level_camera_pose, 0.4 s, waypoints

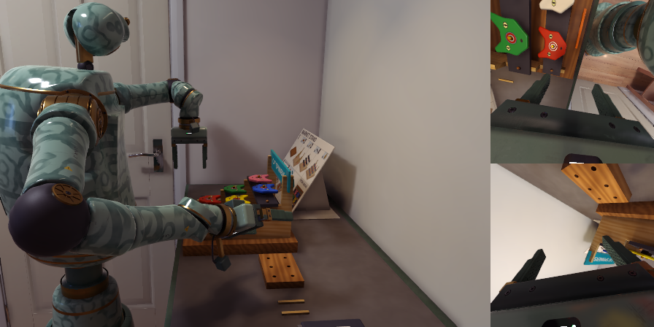R 60 342 805, 75 28 60, -64 53 56, 110. L -172 304 1184, 1 100 0, -99 1 -10, 80. Base. Camera 504, 0 24 97, 100 -2 0
R515585451575528560436553556110 L457576546501600500401501490080 B500500500

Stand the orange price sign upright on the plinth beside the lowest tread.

L457575547501600500401501490080
